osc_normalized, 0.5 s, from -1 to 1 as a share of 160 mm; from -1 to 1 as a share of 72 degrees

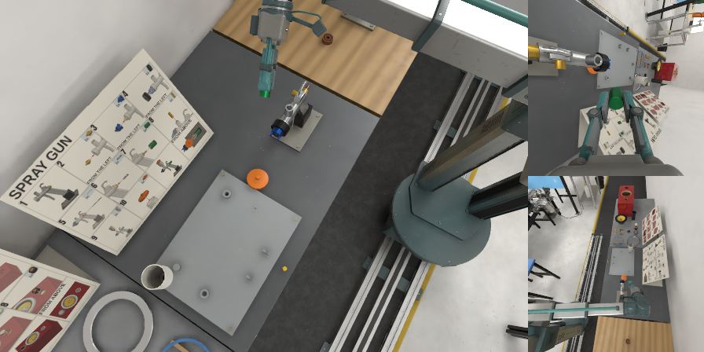R 291 -740 253, 71 26 -65, 64 12 76, 23. Base. Camera 653 -533 856, -27 -16 -95, -51 86 0

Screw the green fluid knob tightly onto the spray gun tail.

[-0.691, 0.252, -0.088, -0.337, -0.337, 0.082, 1.00, 0.000, 0.000, 0.000]
